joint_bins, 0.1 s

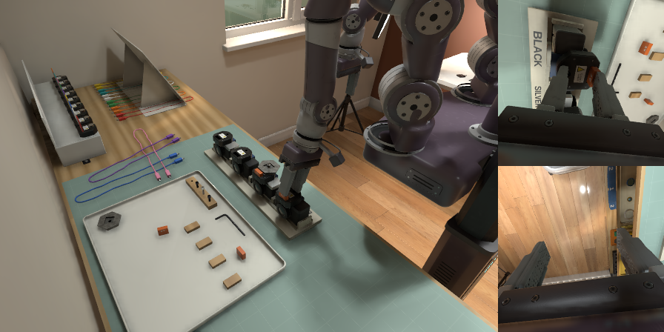R joints -39 17 19 104 0 40 39, 346 42 220, 0 0 -100, 0 100 0, 94. L joints 44 6 45 133 -144 18 101, 186 367 114, 0 26 -97, -1 97 26, 36. Torso joints 769. Base. Camera -246 797 657, 65 -45 -62, -57 -82 0

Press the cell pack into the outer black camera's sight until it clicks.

128 128 128 128 128 128 128 255 132 128 126 127 125 122 126 103 128 128 128 128
